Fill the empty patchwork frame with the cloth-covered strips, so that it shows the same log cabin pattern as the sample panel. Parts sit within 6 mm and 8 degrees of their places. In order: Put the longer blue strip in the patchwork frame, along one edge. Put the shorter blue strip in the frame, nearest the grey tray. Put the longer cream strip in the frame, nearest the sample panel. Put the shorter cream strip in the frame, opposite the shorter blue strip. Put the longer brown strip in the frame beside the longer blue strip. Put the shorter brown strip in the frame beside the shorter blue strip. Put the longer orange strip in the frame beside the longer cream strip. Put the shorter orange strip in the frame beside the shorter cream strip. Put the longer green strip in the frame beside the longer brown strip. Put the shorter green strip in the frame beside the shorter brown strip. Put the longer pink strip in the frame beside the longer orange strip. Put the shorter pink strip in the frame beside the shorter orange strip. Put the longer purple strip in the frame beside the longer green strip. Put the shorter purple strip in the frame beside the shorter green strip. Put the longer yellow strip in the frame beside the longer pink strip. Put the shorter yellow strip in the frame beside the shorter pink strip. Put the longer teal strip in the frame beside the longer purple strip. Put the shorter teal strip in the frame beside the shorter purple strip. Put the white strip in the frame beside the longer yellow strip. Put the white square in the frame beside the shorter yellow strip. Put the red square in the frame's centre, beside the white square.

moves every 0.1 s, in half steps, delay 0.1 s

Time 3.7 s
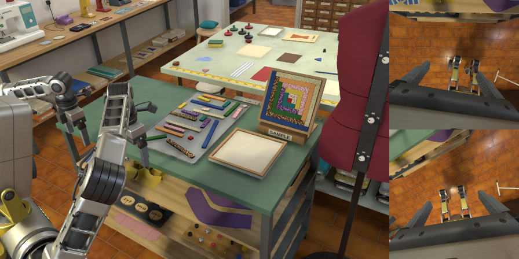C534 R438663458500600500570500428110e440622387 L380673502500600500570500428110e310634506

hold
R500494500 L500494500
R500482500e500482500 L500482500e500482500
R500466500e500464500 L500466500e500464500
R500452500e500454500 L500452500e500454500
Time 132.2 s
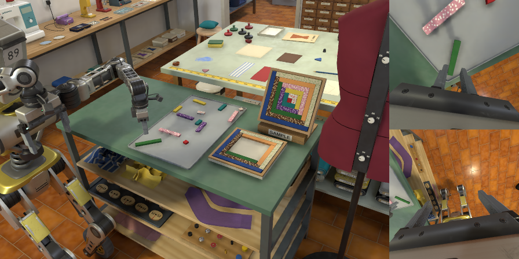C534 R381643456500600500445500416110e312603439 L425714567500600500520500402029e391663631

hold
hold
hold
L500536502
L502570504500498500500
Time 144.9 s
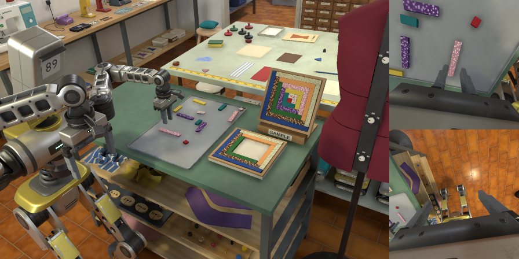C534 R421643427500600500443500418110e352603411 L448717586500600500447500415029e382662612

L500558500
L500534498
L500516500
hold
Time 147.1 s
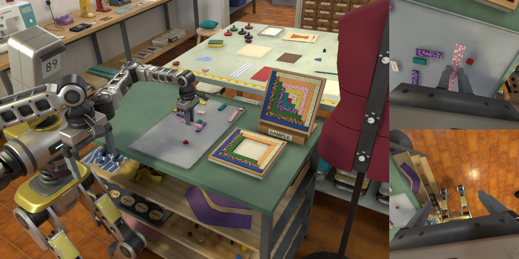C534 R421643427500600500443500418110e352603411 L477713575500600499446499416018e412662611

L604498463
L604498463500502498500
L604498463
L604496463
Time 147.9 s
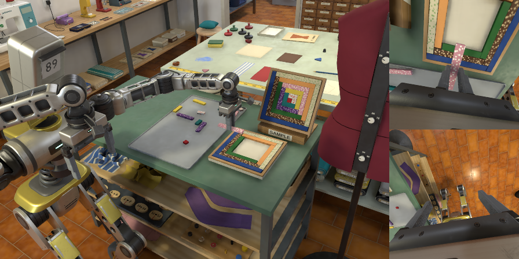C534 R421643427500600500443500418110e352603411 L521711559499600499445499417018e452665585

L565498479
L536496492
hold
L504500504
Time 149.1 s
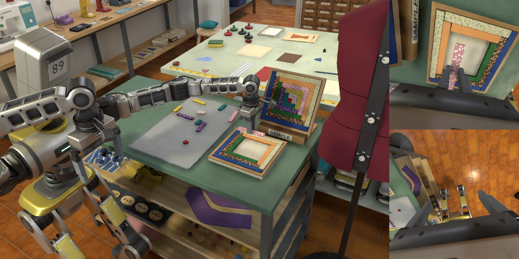C534 R429643421500600500443500418110e358603406 L541711550500600500445500417018e468663564

hold
hold
hold
hold
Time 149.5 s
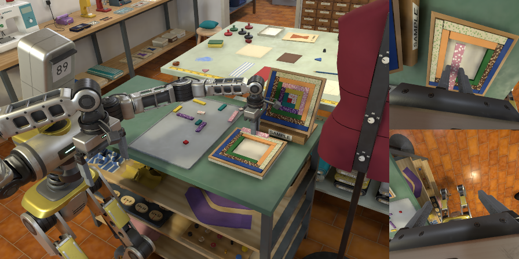C534 R431643420500600500443500418110e363603403 L543711548500600500445500417018e472663561

hold
hold
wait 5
L511538515509500488500
L519574527515500479500
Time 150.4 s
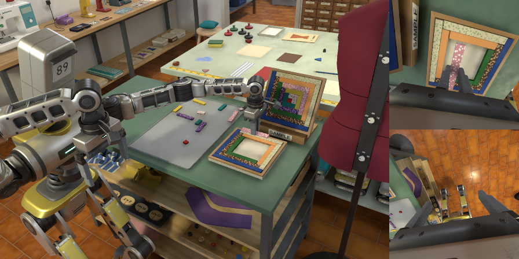C534 R431643419500600500443500418110e362603404 L543712548501600501445501417018e472663562

L513572523509500480500
L504544506499500486500
L498520500
L498510502
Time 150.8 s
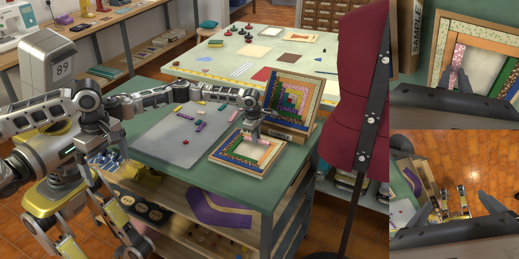C534 R431643420500600500443500418110e362603404 L545725552514599506446512417018e469668568

L500508502506500508500
L500510500509500514500
L500506498508500510500
hold
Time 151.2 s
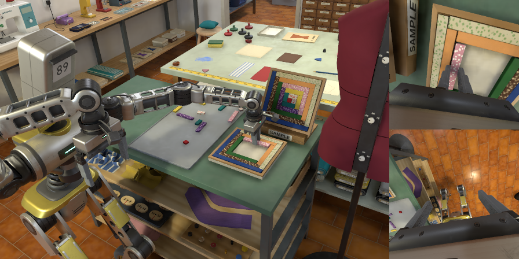C534 R431643419500600500443500418110e362603404 L545726552508599509445512417018e471669565

hold
hold
L500500498500500500511
hold
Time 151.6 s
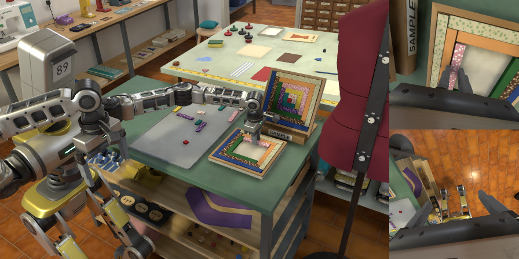C534 R431643420500600500443500418110e362603404 L545726552507599510445512417018e471669564

L500500500
hold
hold
L506500508
L509500514
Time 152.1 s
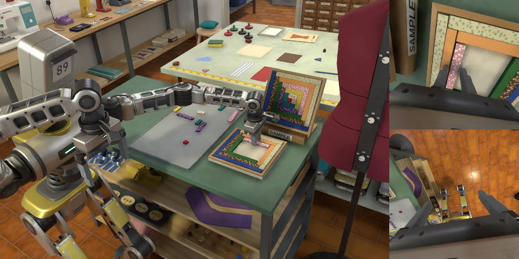C534 R431643420500600500443500418110e362603404 L545726552507599510445512417029e471669564

L508500510
hold
hold
L498500498
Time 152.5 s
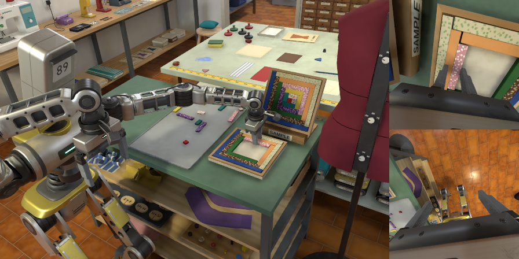C534 R431643420500600500443500418110e362603404 L546726554507599510445512417029e472669562

L496496496498500502500
L496482494490500508500
L496466494481500513500
L494454502483504511500
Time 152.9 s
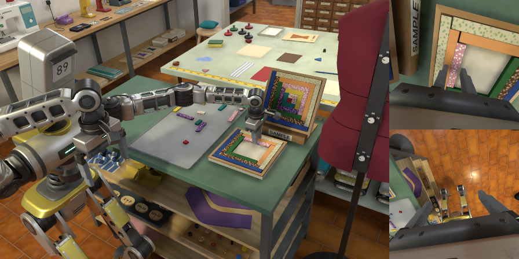C534 R431643420500600500443500418110e362603404 L546724553504600505445506417029e472669562

L493450512494510504500
L491450526500518500500
L486456535500526500500
L484476543500532500500
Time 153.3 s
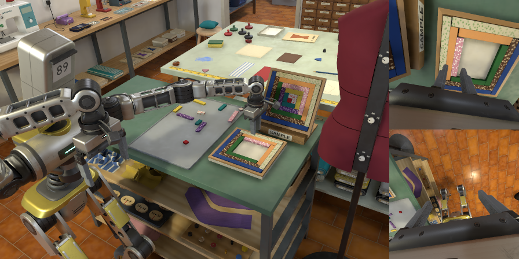C534 R431643419500600500443500418110e362603404 L544714557501600500437500422029e472665561

L484494547500534500500
L482502551500536500500
L482504551500536500500
L482504551502536500500
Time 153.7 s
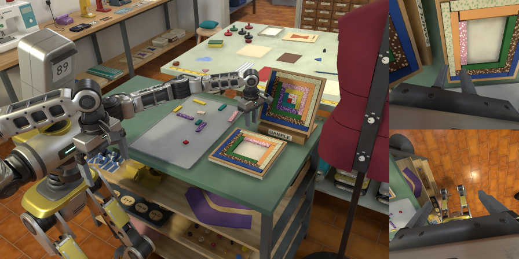C534 R431643419500600500443500418110e362603404 L540712567501600500419500441029e469664568

L484504551502536500500
L482502551500536500500
L482502551500536500500
L482502551500538500500
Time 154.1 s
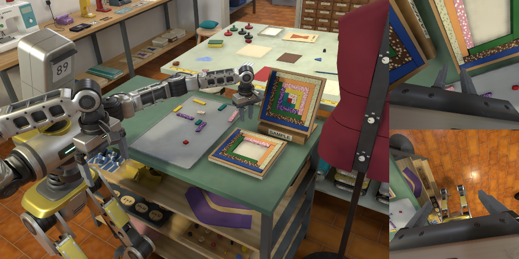C534 R431643420500600500443500418110e362603404 L536712578501600500406501465029e465664575

L484504551500538500500
L482504551500536500500
L482502551500536500500
L482502549500536500500
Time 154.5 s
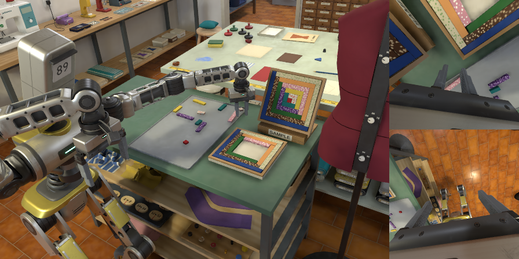C534 R431643420500600500443500418110e362603404 L532713589500600500400500491029e461665579

L484502551502536500500
L484502551502536500500
L482502551500536500500
L482504551500538500500
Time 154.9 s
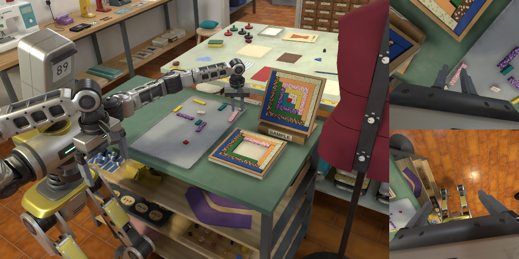C534 R431643419500600500443500418110e362603404 L529713600500600500402500518029e459664582

L482504549500536500500
L486502541500530500500
L489502532500522500500
L495500516502512500500
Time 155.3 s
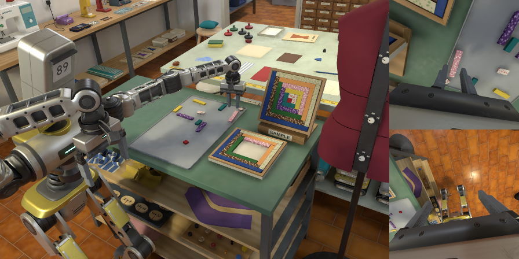C534 R431643420500600500443500418110e362603404 L525714609500600499409501541029e458664583

L498500506502504500500
hold
hold
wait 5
L498536504
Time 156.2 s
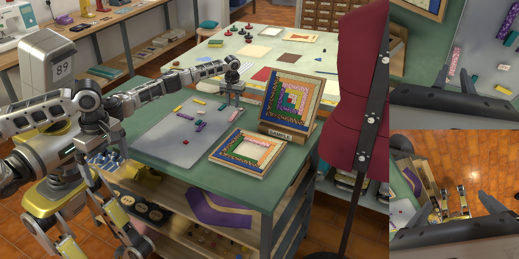C534 R431643420500600500443500418110e362603404 L525714610500600500410500544029e458664583

L498568506500498500500
L498574506
L500558500
L500534498
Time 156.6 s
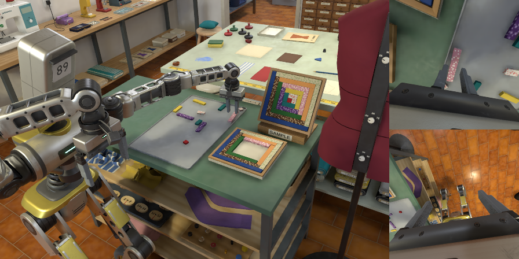C534 R431643420500600500443500418110e362603404 L524725611500600500410500543029e458667583

L502514500
L502504500
hold
hold
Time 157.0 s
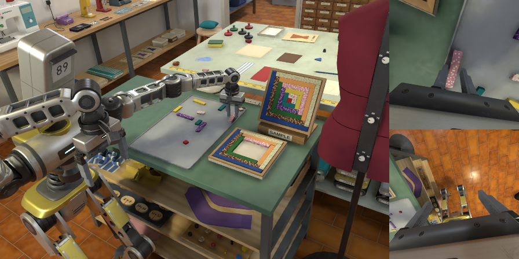C534 R431643419500600500443500418110e362603404 L524730611500600500410500543029e458669582

L500502500500500500471
hold
hold
hold
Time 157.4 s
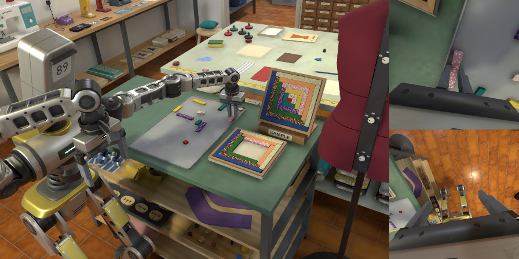C534 R431643419500600500443500418110e362603404 L524730611501600500410500544018e458669583

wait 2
L500484500
L500468498
L503452486
L507446470500502500500
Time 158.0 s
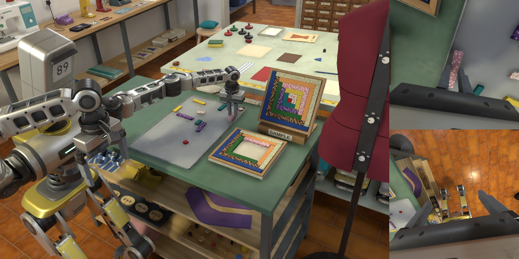C534 R431643420500600500443500418110e362603404 L524726611500600500410500543018e458667583

L512444449
L517448427500504500500
L522466409500506500500
L525486397500506502500
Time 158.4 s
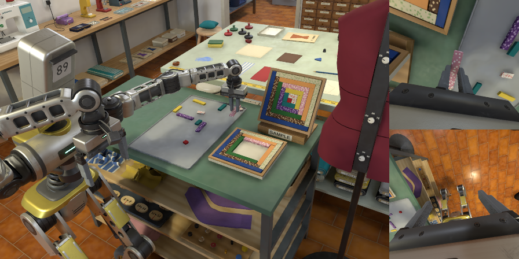C534 R431643420500600500443500418110e362603404 L527715601501600500411500545018e456665585

L527496391498506502500
L527496391498506500500
L525496391500506500500
L525498391500506500500e532498459
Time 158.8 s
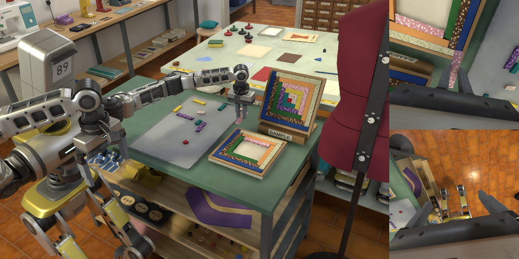C534 R431643420500600500443500418110e362603404 L533713578500600500413500549018e461666580

L527498391498506500500e534496454
L527496391498506500500
L527494391500504500500
L525494395500504500500
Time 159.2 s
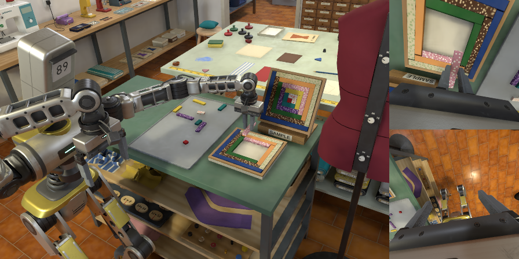C534 R431643419500600500443500418110e362603403 L538712555500600500415500553018e468666570

L520498413500504500500
L515498435500504498500
L510498464
hold
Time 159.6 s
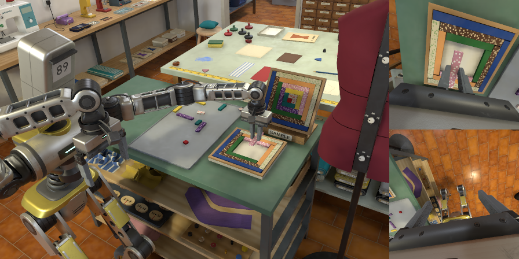C534 R431643419500600500443500418110e362603404 L543711536500600500417500555018e474665557

hold
hold
hold
L512540493497500488500
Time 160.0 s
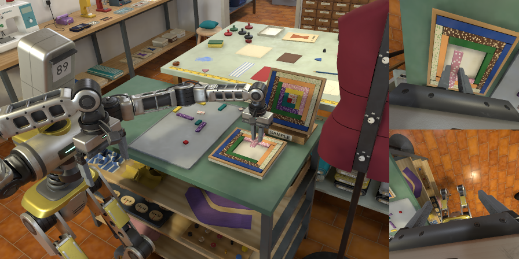C534 R431643420500600500443500418110e362603404 L543711535501600500417501555018e475665556

L525576487495502476500
L519574489499502478500
L506546494503500486500
L500522496504500494500
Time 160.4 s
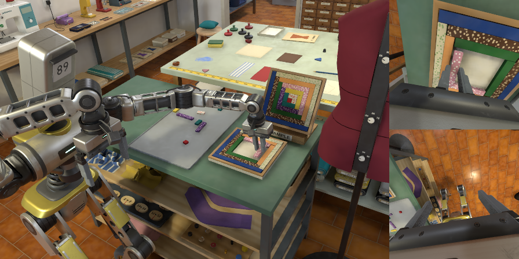C534 R431643420500600500443500418110e362603404 L547723533513599499418512556018e473671560

L498510498500500500500
L500506498492500506500
L500508500486500509500
hold
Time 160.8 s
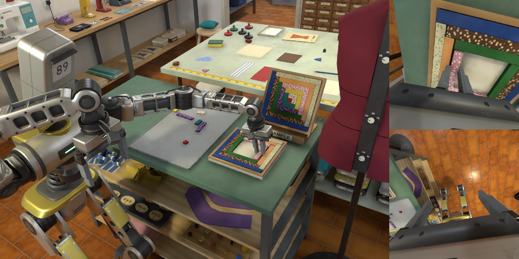C534 R431643420500600500443500418110e362603403 L547726533512599496418512555018e472672561

hold
hold
L500500500500500500511
hold
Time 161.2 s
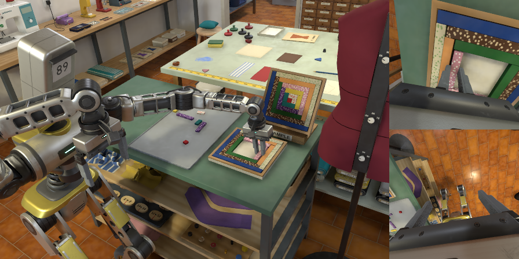C534 R431643420500600500443500418110e362603404 L546726532511599494418512555023e473672560

hold
hold
L504500498
L512500493
L514500491
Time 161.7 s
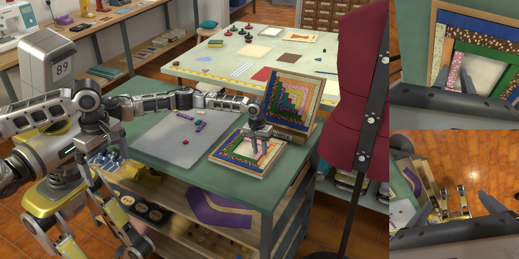C534 R431643420500600500443500418110e362603404 L547727532511599493418512555029e473672559

hold
L502500500500500500500
hold
hold
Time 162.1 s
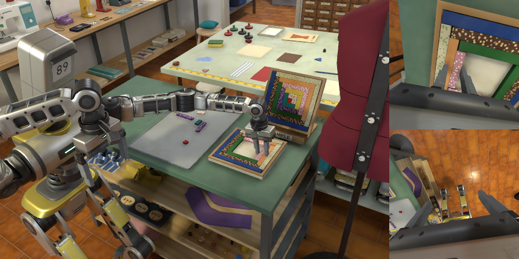C534 R431643420500600500443500418110e362603404 L549727531510599493418512555029e474672556

L498500502
L494496504502500502500
L494484506508500510500
L494466506513500519500
